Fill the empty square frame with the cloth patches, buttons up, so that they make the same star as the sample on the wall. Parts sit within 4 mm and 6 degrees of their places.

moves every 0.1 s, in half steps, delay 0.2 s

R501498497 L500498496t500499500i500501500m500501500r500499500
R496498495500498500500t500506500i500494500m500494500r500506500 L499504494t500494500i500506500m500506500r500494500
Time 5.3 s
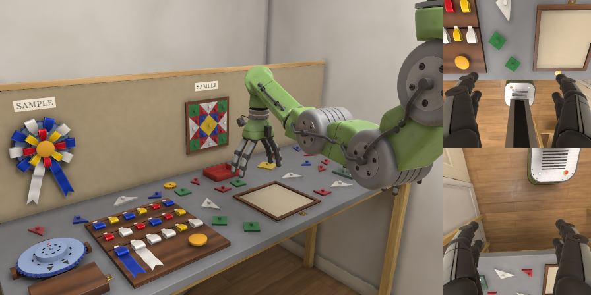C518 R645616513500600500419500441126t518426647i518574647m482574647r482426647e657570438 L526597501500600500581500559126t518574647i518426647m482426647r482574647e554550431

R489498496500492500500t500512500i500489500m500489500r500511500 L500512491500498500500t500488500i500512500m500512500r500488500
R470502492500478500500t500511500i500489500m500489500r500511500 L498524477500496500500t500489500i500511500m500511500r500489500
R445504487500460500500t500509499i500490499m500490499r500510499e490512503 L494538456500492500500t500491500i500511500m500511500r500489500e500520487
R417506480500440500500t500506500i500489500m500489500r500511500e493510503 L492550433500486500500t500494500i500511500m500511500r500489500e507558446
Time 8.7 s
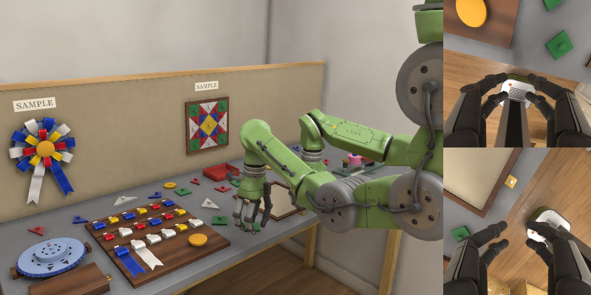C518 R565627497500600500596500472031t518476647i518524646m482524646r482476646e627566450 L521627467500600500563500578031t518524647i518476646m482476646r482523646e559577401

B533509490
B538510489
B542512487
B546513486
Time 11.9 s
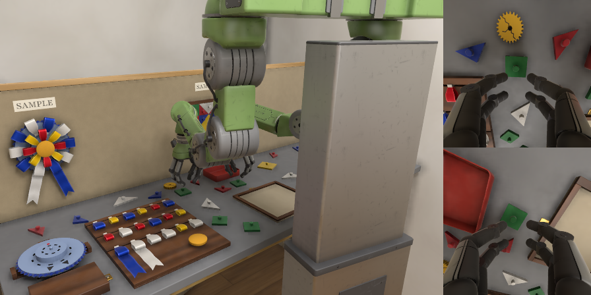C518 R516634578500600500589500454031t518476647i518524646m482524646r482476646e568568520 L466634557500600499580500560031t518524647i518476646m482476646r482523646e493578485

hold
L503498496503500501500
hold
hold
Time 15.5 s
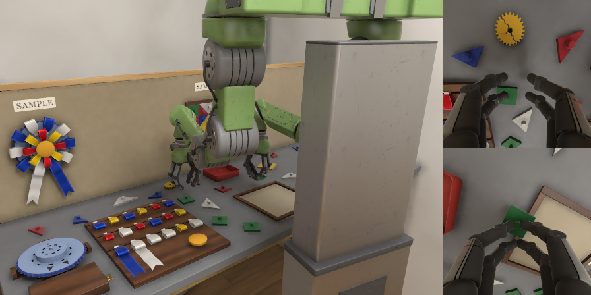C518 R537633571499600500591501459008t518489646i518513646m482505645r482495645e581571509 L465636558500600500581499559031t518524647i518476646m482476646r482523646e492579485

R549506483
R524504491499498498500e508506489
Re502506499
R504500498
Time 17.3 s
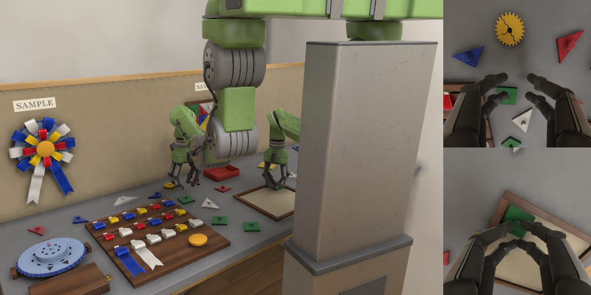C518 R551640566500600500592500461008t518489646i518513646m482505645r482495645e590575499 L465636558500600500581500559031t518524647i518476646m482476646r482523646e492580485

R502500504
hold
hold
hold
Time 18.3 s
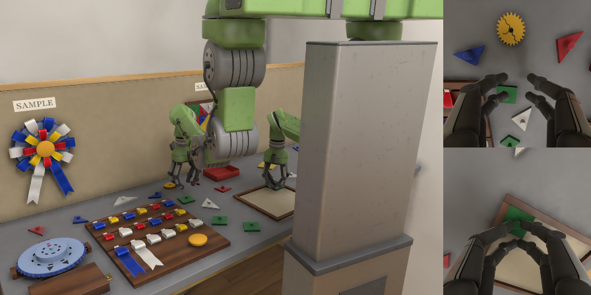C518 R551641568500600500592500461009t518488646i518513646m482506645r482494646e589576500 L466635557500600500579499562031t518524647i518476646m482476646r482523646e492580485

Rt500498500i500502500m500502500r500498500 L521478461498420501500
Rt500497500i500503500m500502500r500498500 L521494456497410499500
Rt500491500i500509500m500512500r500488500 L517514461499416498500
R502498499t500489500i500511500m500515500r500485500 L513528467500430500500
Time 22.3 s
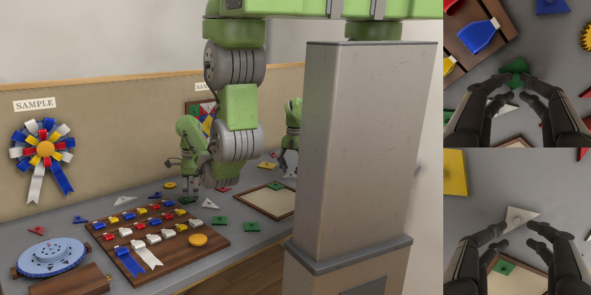C518 R572636597500600500594500466032t518476646i518524646m482524647r482477646e589571521 L472642545500600500495500600012t518512647i518484647m482488646r482511646e497589472

Lm500505500r500495500
Lt500498500i500504499m500503499r500497499
Lt500494498i500510497m500508496r500492496
Lt500490496i500515494m500514492r500486492
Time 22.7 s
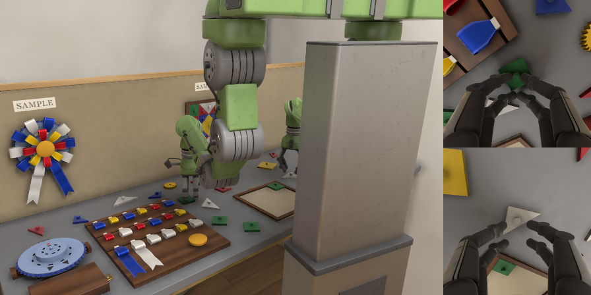C518 R572636597500600500594500466032t518476646i518524646m482524647r482477646e589571521 L472642545500600500495500600012t518512646i518484646m482493647r482507647e497589472

Lt500489495i500515494m500515492r500485492
L502496499t500488495i500516494
L502486499m500515493r500485493
L505474497
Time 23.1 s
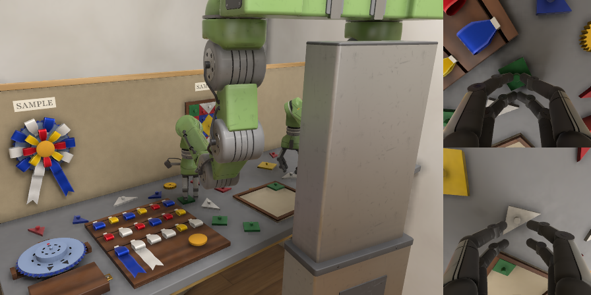C518 R572636597500600500594500466032t518476646i518524646m482524647r482477646e589571521 L472642545500600500495500600008t518511646i518486646m482494646r482505646e497589472

L522460500500498500500i500516493
L546450502
L578458505499496498500
L603472506499494498500
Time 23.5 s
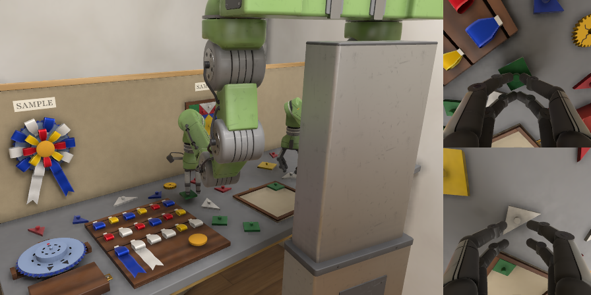C518 R572636597500600500594500466032t518476646i518524646m482524647r482477646e589571521 L475636545500600500494500600008t518510646i518486646m482494646r482505646e498587472

L619486507500494500500
L626498508500494500500
L626508508499494498500
L623510507499494498500
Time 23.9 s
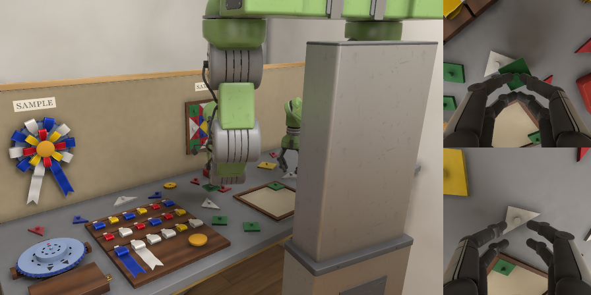C518 R572636597500600500594500466032t518476646i518524646m482524647r482477646e589571521 L498630547499600500490500600008t518510646i518486646m482494646r482505646e503586472

L610510507
L589510506501496497500
L556506502
L527504500
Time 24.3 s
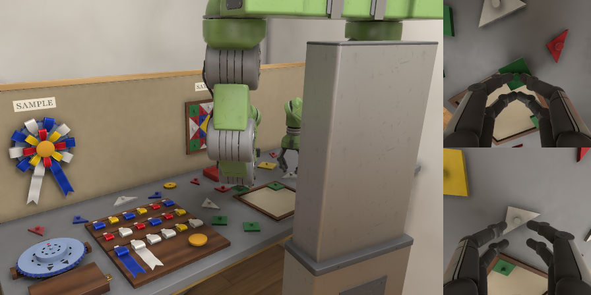C518 R572636597500600500594500466032t518476646i518524646m482524647r482477646e589571521 L523633548499600500487500599008t518510646i518486646m482494646r482505646e510587474

L508502498
L501500497
hold
hold
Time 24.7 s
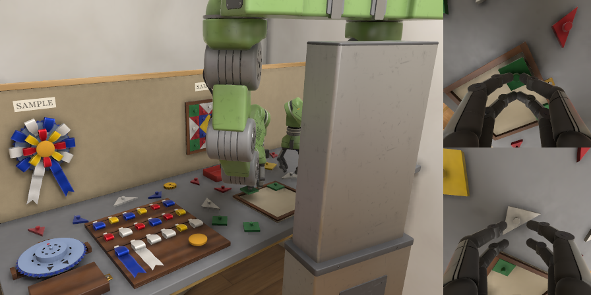C518 R572636597500600500594500466032t518476646i518524646m482524647r482477646e589571521 L529634549500600500486500599008t518510646i518486646m482494646r482505646e512588476

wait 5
L498498496
hold
hold
hold
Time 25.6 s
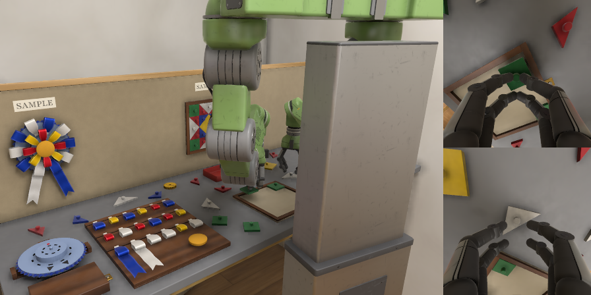C518 R572636597500600500594500466032t518476646i518524646m482524647r482477646e589571521 L529634549500600500486500599008t518510646i518486646m482494646r482505646e512588475

R498514496t500505500i500496500m500494499r500504500 L496510497500496500500
R498528496 L495522498500494500500
R498526496t500505500i500496500m500495500 L497524499
R499516498500500500500t500505500i500496500m500496500r500504500 L499522498
R501510497t500505500i500496500m500496500 L499518498
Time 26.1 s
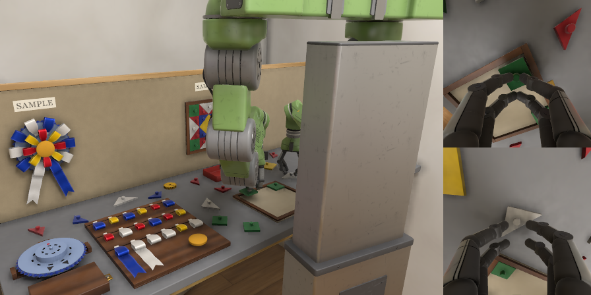C518 R572639596500600500594500467026t518480646i518522646m482520646r482479646e589572521 L529636549500600500484500599008t518510646i518486646m482494646r482505646e512589475

Rt500505500i500496500m500495500r500504500 L499512498
Rt500505500i500496500m500496500r500504500 L496508497
Rt500505500i500496500m500496500r500504500 L494504496
Rt500505500i500496500m500495500r500504500 L492502497
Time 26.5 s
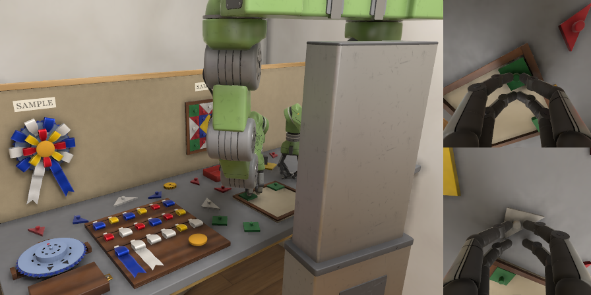C518 R572642596500600500594500466015t518486646i518517646m482516646r482483646e589573521 L528640549500600500483500599008t518510646i518486646m482494646r482505646e512590475

Rt500499500i500501500r500504500 L493500499
Rm500495500r500504501
Rm500495500r500504500
Rm500495500r500505500
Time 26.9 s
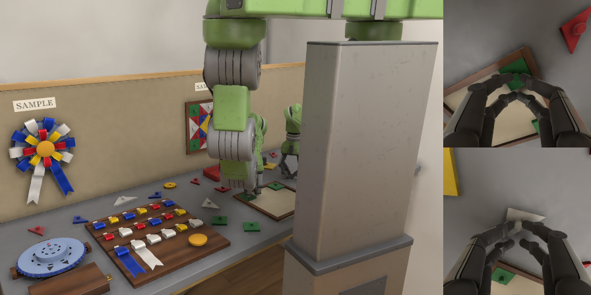C518 R572642596500600500594500466011t518489647i518516647m482510647r482488646e589573521 L527641549500600500483500599008t518510646i518486646m482494646r482505646e511590474

Rr500505500
Rt500501500i500499500m500499500r500502500
Rt500505498i500493498m500493497r500506497
Rt500502500i500498500m500498500r500504500
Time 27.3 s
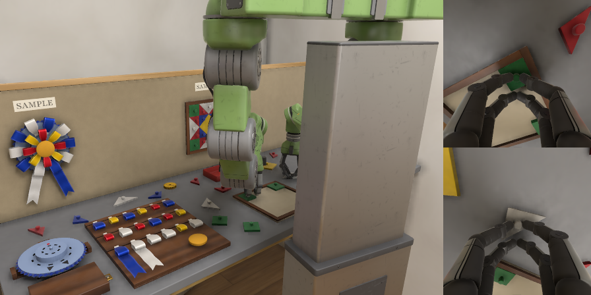C518 R572642596500600500594500466013t518487647i518517647m482506647r482492647e589573521 L527641549500600500483500599008t518510646i518486646m482494646r482505646e511590475

Rt500501500m500497499r500503499
Rt500505498i500493497m500491496r500509496
Rt500510495i500486494m500485492r500515492
Rt500511495i500483493m500482491r500517491 Lt500492497i500512496m500511495r500489495
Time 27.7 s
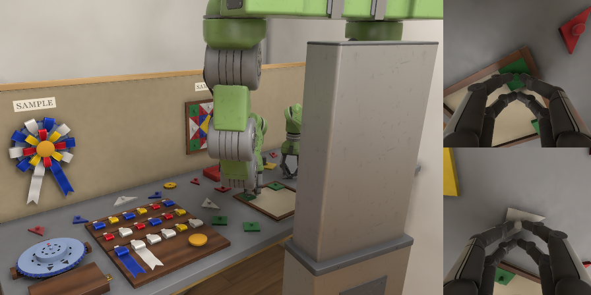C518 R572642596500600500594500466011t518488647i518516647m482506647r482493647e589573521 L527641549500600500483500599008t518510646i518486646m482494646r482505646e511590475

Lt500497499i500504499m500504499r500496499
Lt500501500i500499500m500499500r500501500
Ri500485494 Lt500501500i500499500m500499500r500501500
Lt500502499i500498499m500498499r500502499
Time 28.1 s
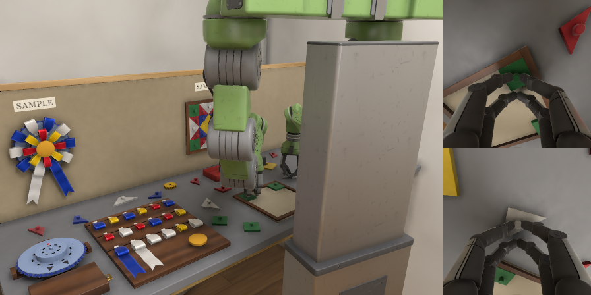C518 R572642596500600500594500466008t518490646i518514646m482505647r482494646e589573521 L527641549500600500483500599009t518511647i518486647m482494646r482506646e511590475

Lt500502500i500498500m500498500r500502500
Lt500505500i500494500m500493500r500507500
Lt500511500i500489500m500486500r500515500
Lt500512500i500489500m500486500r500514500
Lt500507500i500493500
Lt500501500
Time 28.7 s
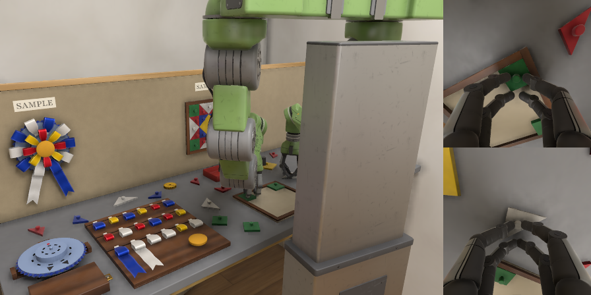C518 R572642596500600500594500467008t518490646i518514646m482505647r482494646e589573521 L527641549500600500483500599023t518518646i518479646m482486646r482514646e511590474

hold
R499496498
R498488496 L498488496
R498476496500502500500 L499474494500498500500
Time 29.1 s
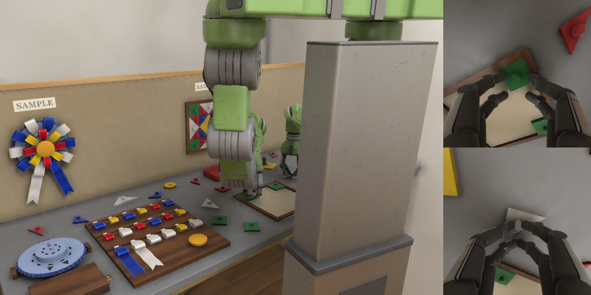C518 R572642596500600500594500466008t518490646i518514646m482505647r482494646e589573521 L527641549500600500483500599035t518524646i518473646m482476646r482523646e511590474

R492464493500512500500 L501462479500494500500i500501500
R484456485500526500500 L501456462500492500500i500502500
R471458476500546500500 L499460434501486502500i500503500
R458466469500564500500 L500470409498480501500
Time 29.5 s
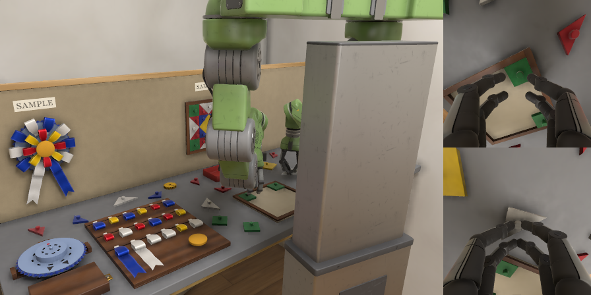C518 R571636596500600500592500460008t518490646i518514646m482505647r482494646e589572520 L527635546500600500481500598035t518524646i518473646m482476646r482523646e511589473

R453480463500578500500 L501488391498478501500
R449492463500586500500 L500504385500476500500
R449500463498590501500 L501514382498474501500
R452502465498590501500 L501520386498474501500
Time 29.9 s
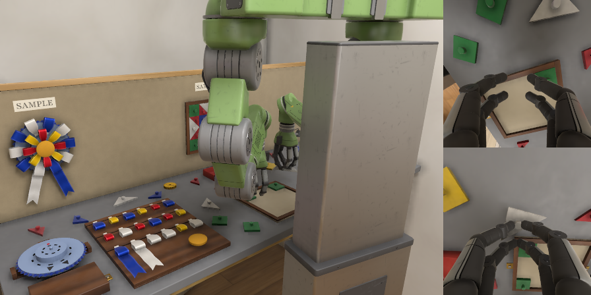C518 R562631589500600501561501421008t518490646i518514646m482505647r482494646e587572516 L527630527499600501466499594033t518524646i518475646m482476646r482523646e508590458

R455502466498590501500 L500522402497478499500
R457504465500592500500 L500520422497482499500
R461504465500592500500e493510486 L500518449498490501500
R463504465498590501500 L500512473498496501500
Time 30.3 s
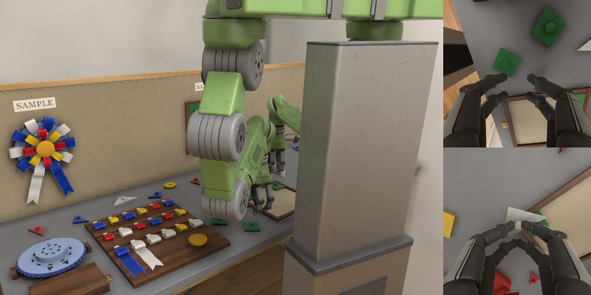C518 R552631582500600500497500400008t518490646i518514646m482505647r482494646e585576513 L527634504500600501450499587032t518524646i518475646m482476646r482523646e501592437

R465504464499590503500 L501506488
R467504465501590502500
R471506463500588500500
R473504462498586501500
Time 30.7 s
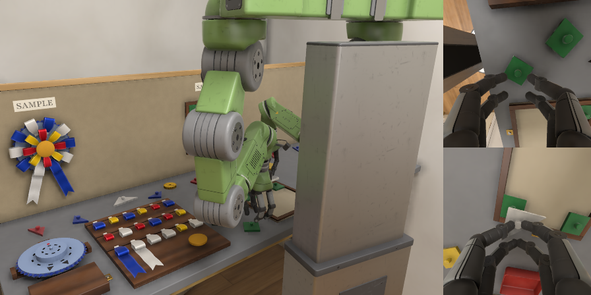C518 R543632574500600500434500424008t518490646i518514646m482505647r482494646e584579510 L527636499499600500447500585032t518524646i518475646m482476646r482523646e498593431

R476502465498574501500
R482502471500558500500
R490502480500536500500
R497500490498516501500
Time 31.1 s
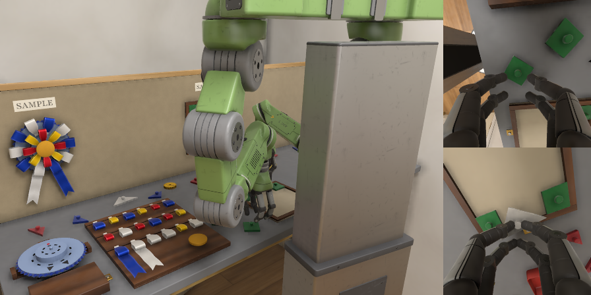C518 R537633567500600500404500474008t518490646i518514646m482505647r482494646e583583506 L527636499499600500447500585032t518524646i518475646m482476646r482523646e498593431

R500500496498506501500
hold
hold
hold
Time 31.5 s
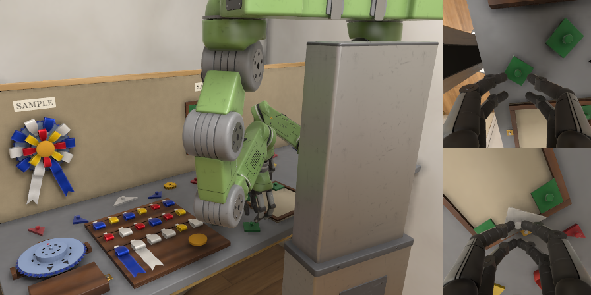C518 R536634565500600500401500486008t518490646i518514646m482505647r482494646e583584505 L527636499499600500447500585032t518524646i518475646m482476646r482523646e498593431

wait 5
L504500498
hold
L502500499
hold
hold
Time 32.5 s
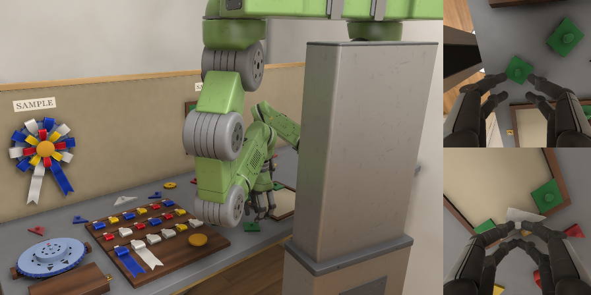C518 R536634565500600500401500486008t518490646i518514646m482505647r482494646e583584505 L527636499499600500447500585032t518524646i518475646m482476646r482523646e498593431

R503510501500496500500e503494496 L500514500502498499500t500498500i500502500m500502500r500498500e499494494
R503522501502494499500 L501528502t500496500i500504500m500504500r500496500
R502526499503496501500 L501528502t500496500
R502524499501498502500 L500520500t500496500i500504500m500504500r500496500
R502518499 L501510497t500496500i500504500m500504500r500496500
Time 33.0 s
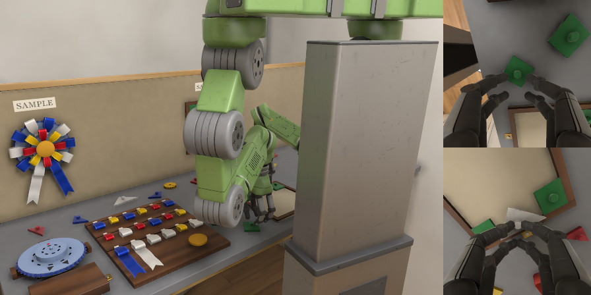C518 R537637565500600500401500483008t518490646i518514646m482505647r482494646e583584505 L527640500499600500447500585027t518521646i518478646m482479646r482521646e498592430

R502512499 Lt500496500i500504500m500504500r500496500
R500506500 Lt500496500i500504500m500504500r500496500
R498502501 Lt500496500i500504500m500504500r500496500
R498500501 L500500500t500496500i500504500m500504500r500496500
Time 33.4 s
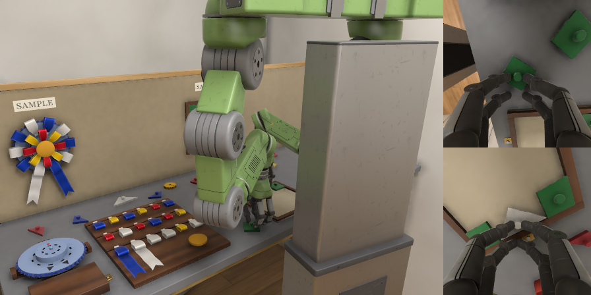C518 R537641566500600500401500483008t518490646i518514646m482505647r482494646e584586505 L527642500500600500447500585018t518516646i518482646m482483646r482517646e498593430

R498500501 Lt500496500i500504500m500504500r500496500
Lt500496500i500501500m500504500r500496500
Lt500501500i500499500m500504500r500496500
Lm500504500r500496500
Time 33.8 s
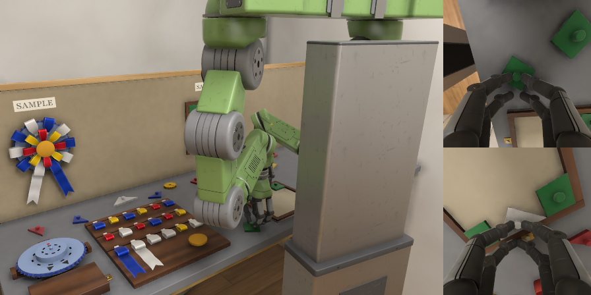C518 R536641566500600500401500483008t518490646i518514646m482505647r482494646e583586505 L527642500500600500447500585011t518512647i518485647m482488646r482512646e498593430

Lm500504500r500496500
Lm500504500r500496500
Lm500504500r500496500
Lt500496499i500506499m500505498r500495498
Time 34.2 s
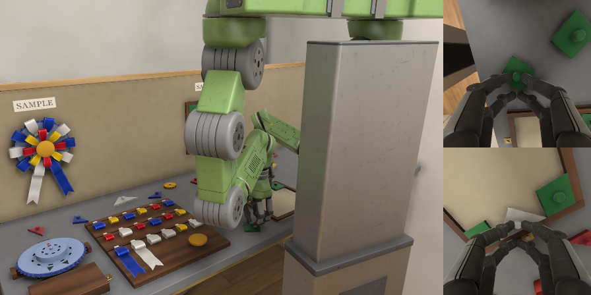C518 R536641566500600500402500483008t518490646i518514646m482505647r482494646e583586505 L527642500500600500447500585013t518513646i518485646m482492646r482508646e498593430

Lt500492496i500512495m500511494r500489494
Lt500488495i500517493m500516491r500484491
Lm500515492r500485492
Rt500508497i500489496m500487494r500512494 Li500515494
Rt500503499i500496499m500495498r500504498 L502494499
Rt500499500i500501500m500501500r500499500 L502488499
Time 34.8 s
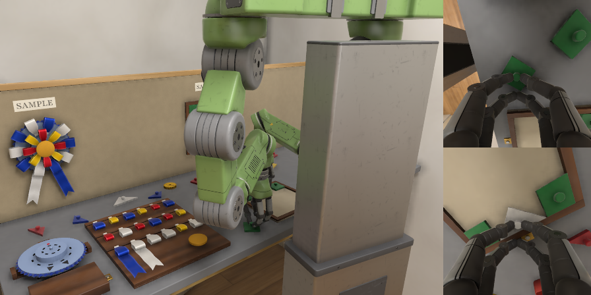C518 R536641566500600500402500483008t518490646i518514646m482505647r482494646e583586505 L527642500500600500447500585008t518511646i518487646m482494646r482505646e498593430

Rt500499500i500501500r500499500 L502486499
Rt500498500i500502500m500502500r500499500 L503486501499498498500
Rt500498500i500502500m500502500r500498500 L507482505500496500500
Rt500494500i500506500m500507500r500493500 L511480510500492500500
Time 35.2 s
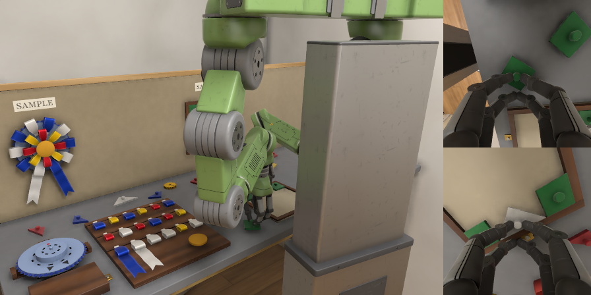C518 R536641566500600500402500483012t518488646i518516646m482507647r482492647e583586505 L527640500500600500447500585008t518511646i518487646m482494646r482505646e498593430

Rt500487500i500511500m500516500r500485500 L516480515500488500500
R502498499t500485500r500486500 L518480518500486500500
R504488498t500487500 L523484524500480500500
R504474500500496500500t500498500i500502500 L531488532500476500500
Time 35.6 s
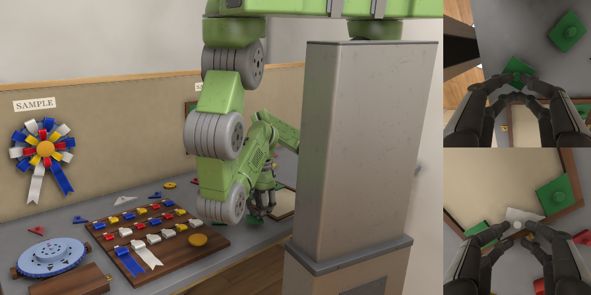C518 R536641566500600500401500483029t518478646i518523646m482517647r482483647e583586505 L530636503500600500441500581008t518511646i518487646m482494646r482505646e499592434

R514458511500484500500t500504500i500499500 L534492534500474500500
R527450525500468500500i500497500 L535492536500472500500
R547456542500444500500t500503500 L536496538500470500500
R567468556499422498500 L536498538500470500500
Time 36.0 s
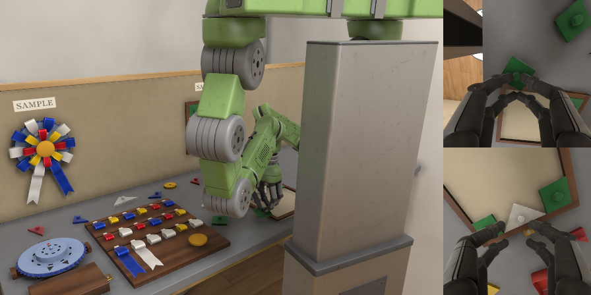C518 R538634568499600500403499474036t518474646i518526646m482523647r482476647e584584506 L536634510500600500427500568008t518511646i518487646m482494646r482505646e503593443

R578482565501410497500 L533498535502472499500
R583494566502404499500 L528498531502476499500
R588504567502402499500 L526500525499480498500
R589508564502400499500 L521500521499482498500
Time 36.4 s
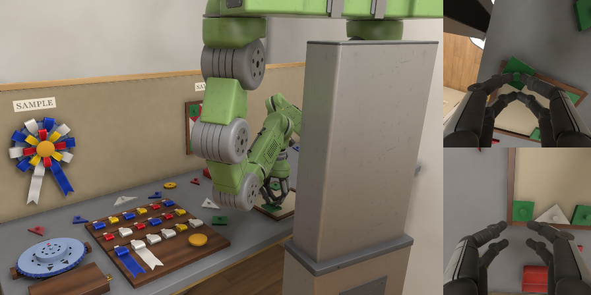C518 R553629581499600500434500425032t518476646i518524646m482523647r482476647e585578511 L544633519500600500414500551008t518511646i518487646m482494646r482505646e508594453

R592510562502400499500 L516500515502486499500
R595510563502402499500 L509498509502492499500
R597512564502402499500 L504498505500496500500
R599514563502402499500 L504500503500496500500
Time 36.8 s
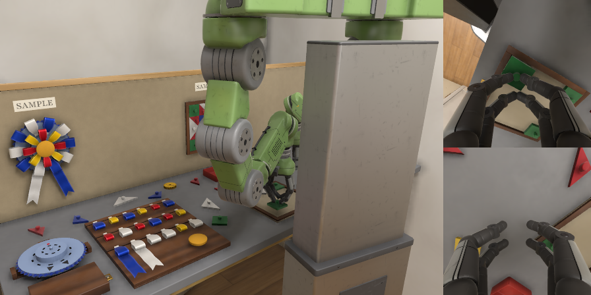C518 R573631595499600499503499400032t518476646i518524646m482523647r482476647e589574519 L548634523500600500408500540008t518511646i518487646m482494646r482505646e512594459

R600514565502402499500
R600512565504404498500
R590510557504416498500
R572508548502432499500 L498498496
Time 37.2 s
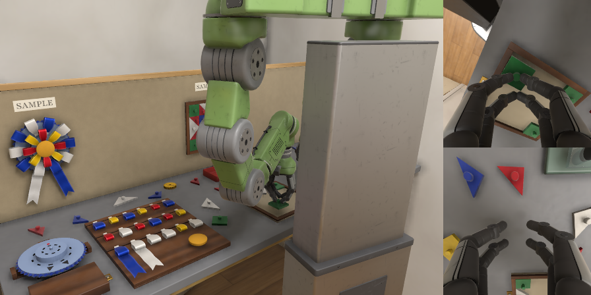C518 R595634610499600499569500428032t518476646i518524646m482523647r482476647e595569531 L549634524500600500407500538008t518511646i518487646m482494646r482505646e512594460

R545504529502456499500
R520502515504478498500
R506500504504492498500
hold
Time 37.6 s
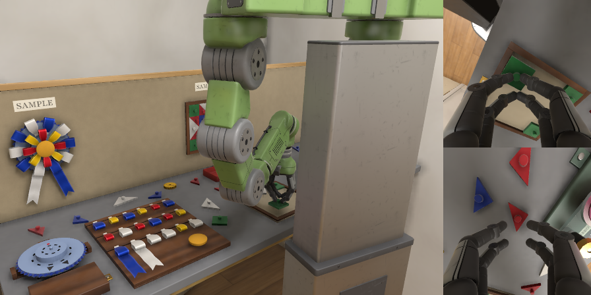C518 R609636619500600499593500463032t518476646i518524646m482523647r482476647e601563542 L549634524500600500407500538008t518511646i518487646m482494646r482505646e512594460

hold
R499498498500500500500
hold
hold
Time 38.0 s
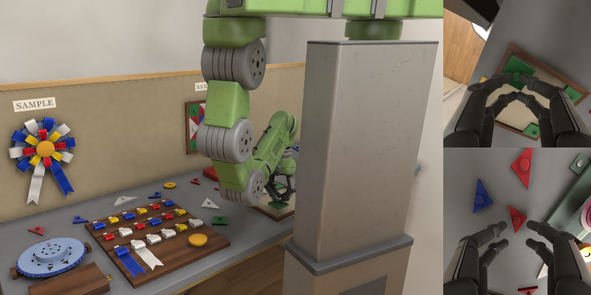C518 R610636619500600500594500465032t518476646i518524646m482523647r482476647e601563543 L549634524500600500407500538008t518511646i518487646m482494646r482505646e512594460

R498498496
hold
hold
hold
hold
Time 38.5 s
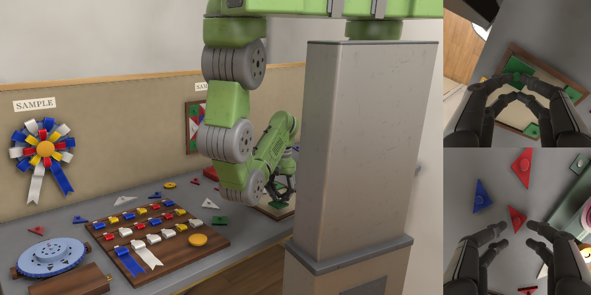C518 R610636619500600500594500465032t518476646i518524646m482523647r482476647e602563543 L549634524500600500407500538008t518511646i518487646m482494646r482505646e512594460

hold
hold
L496498497
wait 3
R498512496t500504500i500496500m500494499r500505499e499498503 L497510499e501498502
